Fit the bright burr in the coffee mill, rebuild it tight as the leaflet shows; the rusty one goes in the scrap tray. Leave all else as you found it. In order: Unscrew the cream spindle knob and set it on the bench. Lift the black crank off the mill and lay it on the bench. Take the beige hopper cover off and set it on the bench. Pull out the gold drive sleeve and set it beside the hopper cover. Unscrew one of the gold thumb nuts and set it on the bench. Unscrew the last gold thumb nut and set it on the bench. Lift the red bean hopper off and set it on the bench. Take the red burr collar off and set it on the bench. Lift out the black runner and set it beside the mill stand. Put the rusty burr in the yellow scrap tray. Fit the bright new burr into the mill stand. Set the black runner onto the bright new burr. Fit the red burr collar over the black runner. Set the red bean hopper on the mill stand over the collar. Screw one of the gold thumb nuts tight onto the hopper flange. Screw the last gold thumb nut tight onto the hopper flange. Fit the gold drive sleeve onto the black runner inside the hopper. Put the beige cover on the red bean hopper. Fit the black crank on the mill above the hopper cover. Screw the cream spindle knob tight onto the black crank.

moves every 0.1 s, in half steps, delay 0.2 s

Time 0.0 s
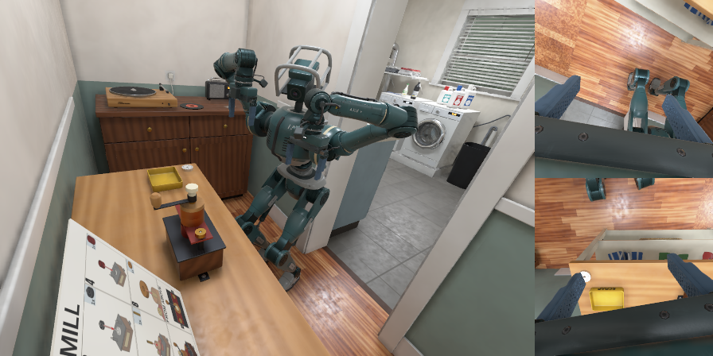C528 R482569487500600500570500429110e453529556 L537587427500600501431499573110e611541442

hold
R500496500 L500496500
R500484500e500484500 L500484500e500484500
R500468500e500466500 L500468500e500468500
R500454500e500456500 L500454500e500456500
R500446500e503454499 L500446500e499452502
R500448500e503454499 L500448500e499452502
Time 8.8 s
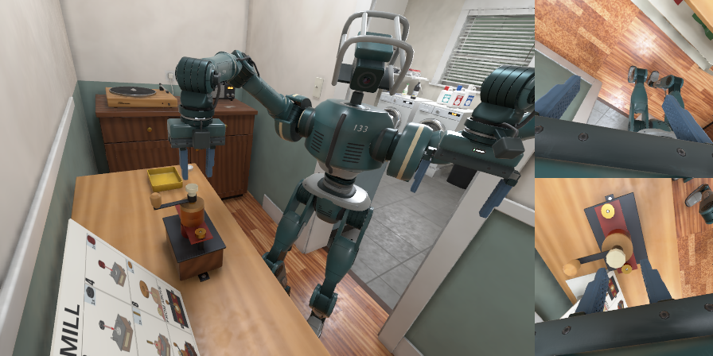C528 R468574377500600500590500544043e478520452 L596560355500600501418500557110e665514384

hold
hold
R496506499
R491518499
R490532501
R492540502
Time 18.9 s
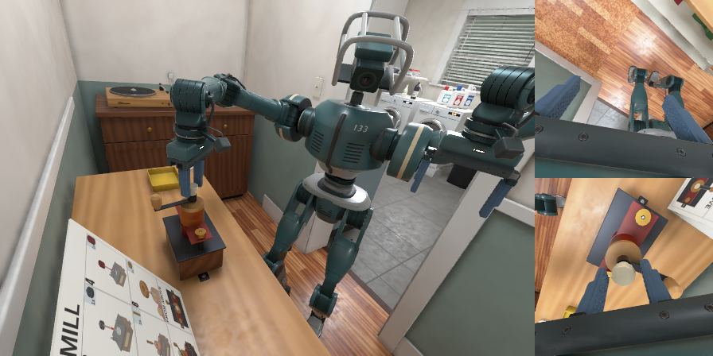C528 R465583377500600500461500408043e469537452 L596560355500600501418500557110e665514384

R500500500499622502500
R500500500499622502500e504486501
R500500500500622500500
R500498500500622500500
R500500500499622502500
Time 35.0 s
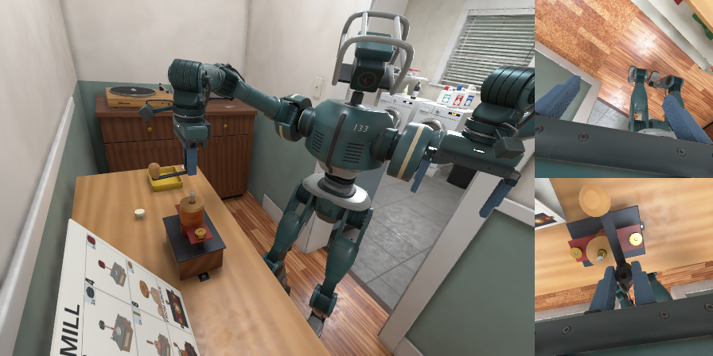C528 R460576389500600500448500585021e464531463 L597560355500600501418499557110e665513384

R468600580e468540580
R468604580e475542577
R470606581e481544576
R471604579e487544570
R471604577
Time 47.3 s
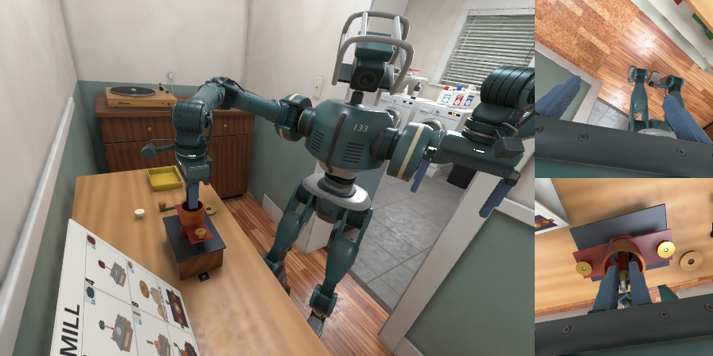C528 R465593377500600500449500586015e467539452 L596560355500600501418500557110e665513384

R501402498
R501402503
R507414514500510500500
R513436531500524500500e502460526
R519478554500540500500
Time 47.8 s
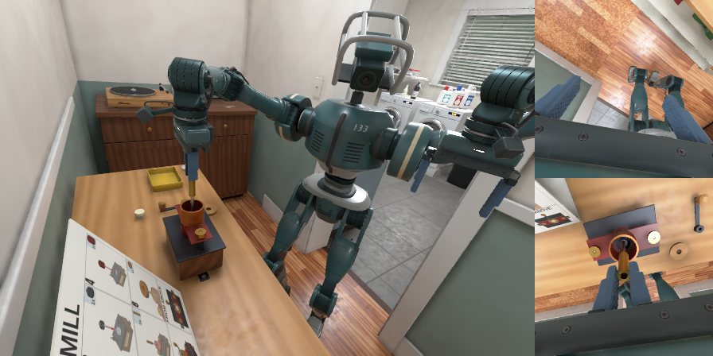C528 R465572377500600500448500586015e472531451 L596560355500600501418500557110e665513384

R524522569500552500500
R524556569501552498500
R522576560501546498500
R523594559501546498500
R525606563500548500500
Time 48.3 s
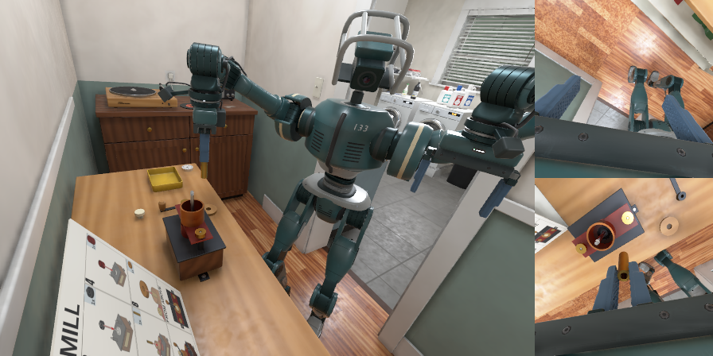C528 R470569391499600499482500598015e466526465 L596560355500600501418500557110e665513384

R523614566500550500500e472528553
R522612560500546500500
R518612548501536498500
R514612533501524498500
R506600516500512500500
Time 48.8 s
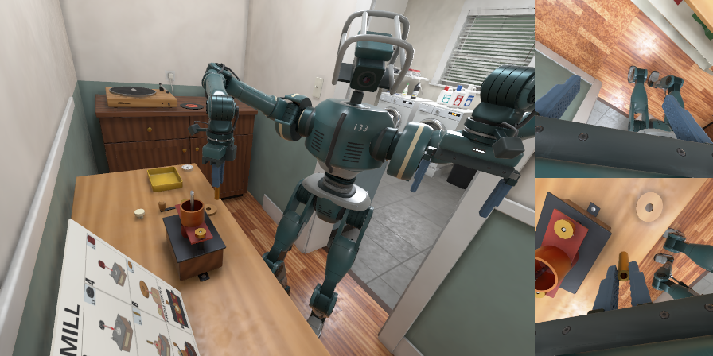C528 R476597406499600499524501597015e458533479 L596560355500600501418499557110e665513384

R503586507
R499556502500502500500
R499532502e501508491
R498514499
hold
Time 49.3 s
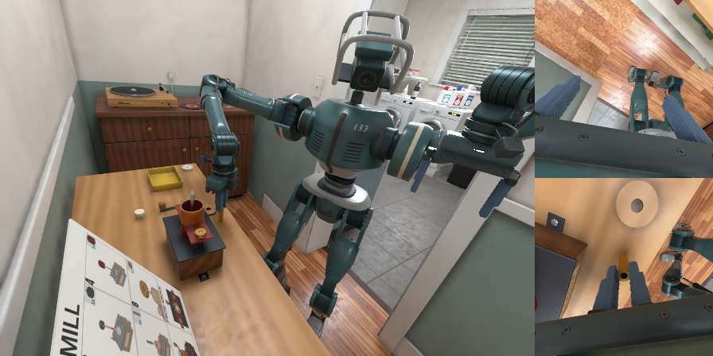C528 R478621411500600500535500594015e455542479 L596560355500600501418499557110e665513384

hold
hold
R500500500
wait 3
R498500499500500500514
hold
hold
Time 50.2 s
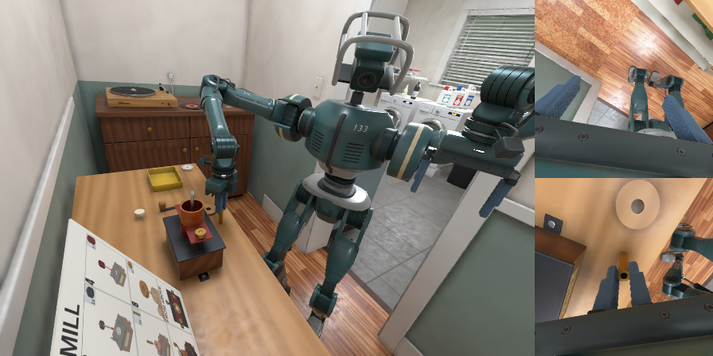C528 R478622411500600500536500593015e455542479 L597560355500600500418500557110e665513384

hold
R502496501
R502484501
R499466497
R494440491500506500500
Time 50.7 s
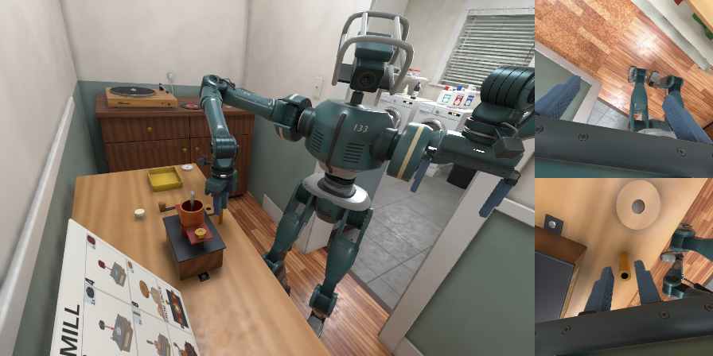C528 R478622411500600500536500593029e455542479 L596560355500600500418500557110e665513384

R482422483500518500500
R465420467500536500500
R448428451500554500505
R434432437500570500500
R431444434501572503500
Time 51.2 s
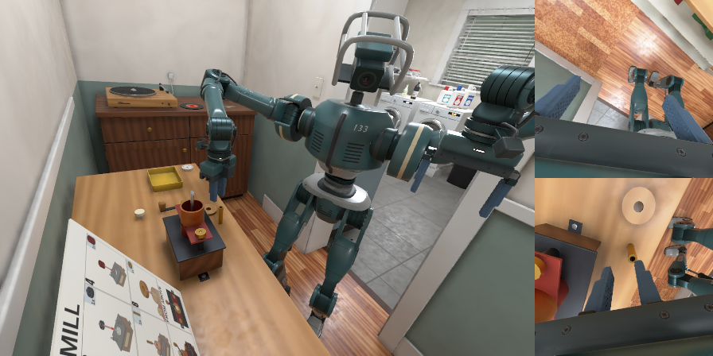C528 R474606407500600500548500588029e457537479 L597560355500600500418500557110e665513384

R438468444501564503500e522488450
R453496459499548502500e516498458
R472516474499528502500
R486522488500512500500
R495514497500504500500
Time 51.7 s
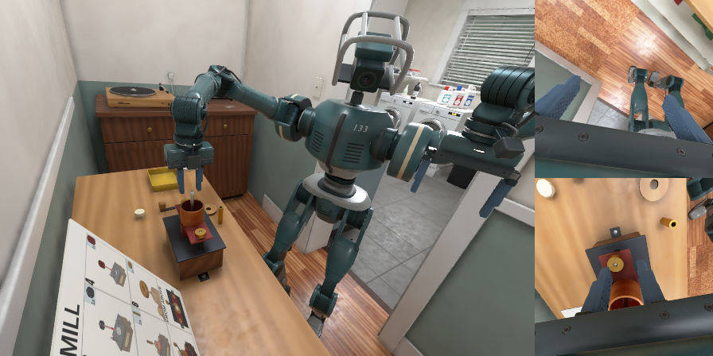C528 R458595393500600500588500548034e462533467 L597560355500600500418500557110e665513384

hold
hold
R500500500
R500504500
R500516500
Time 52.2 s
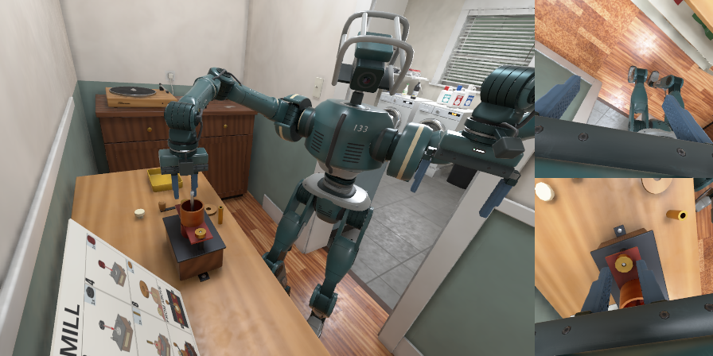C528 R456598391500600500591500543034e462535465 L596560355500600500418500557110e665514384

R500526500
R501528498
R503522499499500502480
R502512501
hold
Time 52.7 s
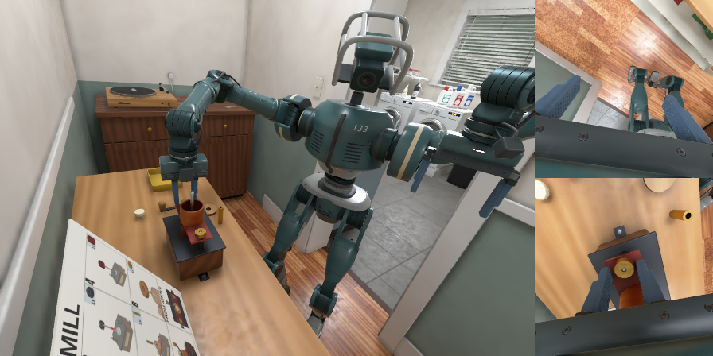C528 R456603391500600500590500543034e461536465 L596560355500600500418500557110e665514384

hold
R500500500501500498500
hold
R500500500501482498500
R500500500501440498500
R500500500501402498500
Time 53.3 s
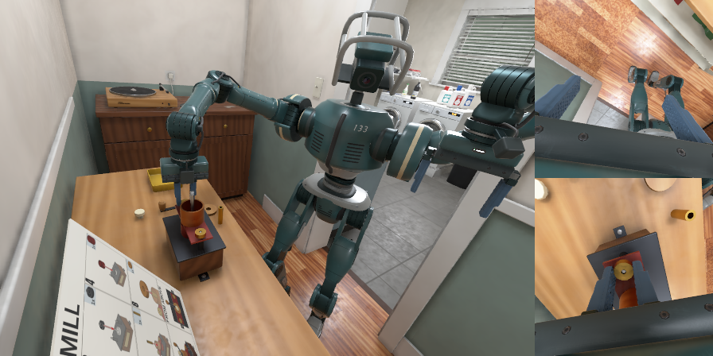C528 R456604391499600500590501543024e461537465 L597560355500600500418500557110e665514384

R500502500501386498500
R500502500501382498500
R500502500502382497500
R500502500504382498500e499506497
R500502500503384499500
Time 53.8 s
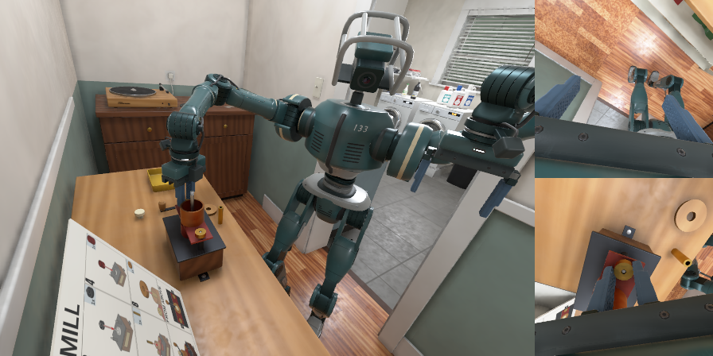C528 R456603391499600499531501595024e460540466 L597560355500600500418499557110e665514384

R500502500502384501500
R500502500503384499500
R500502500503384499500
R500502500501382498500
R501502498500382500500
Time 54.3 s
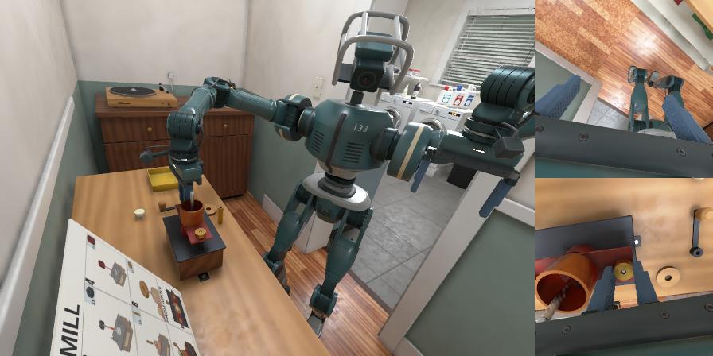C528 R456603391500600500432500574024e459542466 L596560355500600500418500557110e665513384

R501502498501382498500e500504500
R501502498501384498500
R501502498501384498500
R501502498501384498500
R503502499502382497500
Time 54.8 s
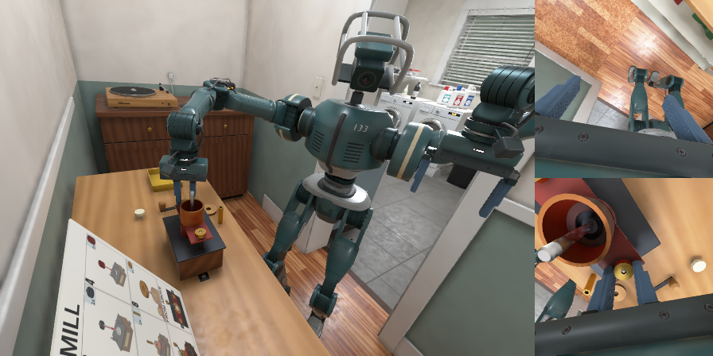C528 R456603391499600500403499476024e458544466 L597560355500600500418499557110e665513384

R503502499502382497500
R503502499502382497500e500504500
R503502499502384497500
R503502499502382497500
R503502499504382498500
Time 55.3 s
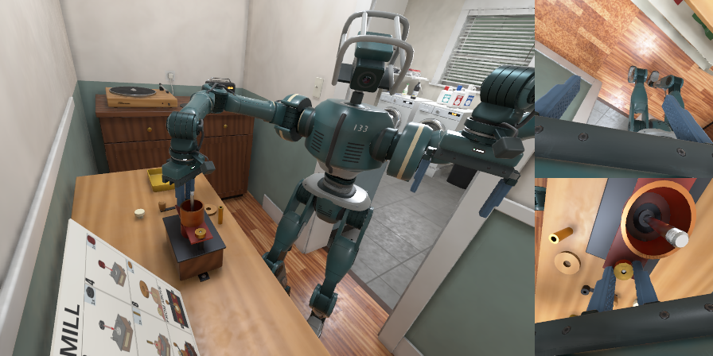C528 R456603391499600499473499404024e458547467 L596560355500600500418500557110e665513384

R503502499503384499500
R503502499503384499500
R502502501503384499500e501498498
R502502501503400499500
R502502501503444499500
